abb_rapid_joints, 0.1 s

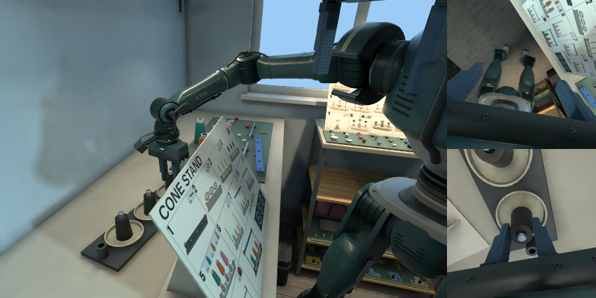R joints 73 67 -91 79 -93 73 -21, 461 -464 888, -2 0 -100, 56 -83 -1, 31. L joints 127 14 -89 93 -53 97 -98, 352 -9 1257, 0 0 -100, 0 -100 0, 110. Torso joints 455. Base. Camera 635 187 1295, -43 -80 -42, -89 46 3
T_ROB_R: MoveAbsJ [72.7,67.4,-90.9,79.5,-93.4,73.1,-21.4], vmax, fine, tool0;
T_ROB_R: g_MoveTo 31.4;
T_ROB_L: MoveAbsJ [127.0,13.5,-89.0,92.6,-53.3,97.3,-98.1], vmax, fine, tool0;
T_ROB_L: g_MoveTo 110.0;
Set_torso [454.9];
Set_base [0.0,0.0,0.0];

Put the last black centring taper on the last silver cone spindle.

T_ROB_R: MoveAbsJ [72.0,66.9,-91.3,78.8,-93.3,72.0,-21.6], vmax, fine, tool0;
T_ROB_R: g_MoveTo 44.4;
T_ROB_L: MoveAbsJ [127.1,13.5,-89.0,92.5,-53.3,97.4,-98.2], vmax, fine, tool0;
Set_base [0.1,0.2,0.0];
